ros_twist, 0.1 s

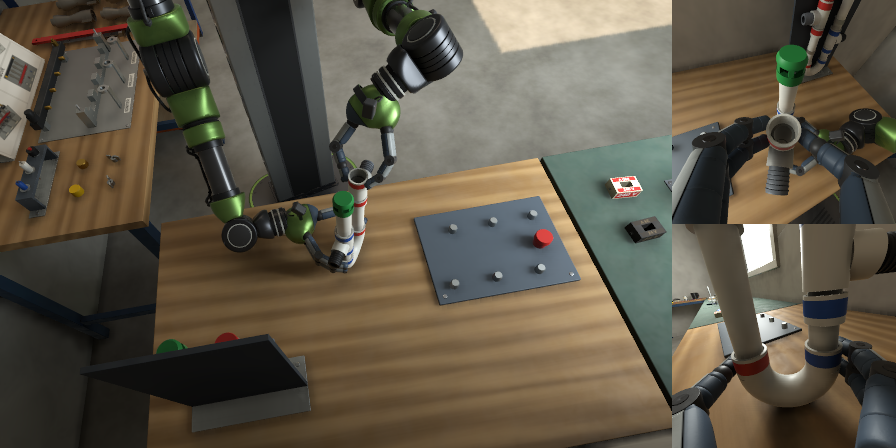R 519 -30 51, 69 71 -11, 72 -70 -1, 96, tips 0 -54 145, 12 60 146, -12 59 146. L 495 1 233, 55 -49 -68, -66 -75 2, 27, tips 0 22 145, 12 -22 147, -12 -22 147. Base. Camera 890 -160 810, -48 13 -87, 38 92 -7

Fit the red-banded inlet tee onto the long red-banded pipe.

right_twist: {linear: {x: 0.000, y: 0.000, z: 0.000}, angular: {x: 0.00, y: 0.00, z: 0.00}}
right_gripper: {position: 0.082}
right_thumb: {thumb_x: 0.000, thumb_y: 0.000, thumb_z: 0.000}
right_index: {index_x: 0.000, index_y: 0.000, index_z: 0.000}
right_middle: {middle_x: 0.000, middle_y: 0.000, middle_z: 0.000}
left_twist: {linear: {x: 0.000, y: 0.000, z: 0.000}, angular: {x: 0.00, y: 0.00, z: 0.00}}
left_gripper: {position: 0.031}
left_thumb: {thumb_x: 0.000, thumb_y: 0.017, thumb_z: 0.002}
left_index: {index_x: 0.000, index_y: -0.024, index_z: 0.001}
left_middle: {middle_x: 0.000, middle_y: -0.014, middle_z: 0.001}
cmd_vel: {linear: {x: 0.000, y: 0.000}, angular: {z: 0.00}}
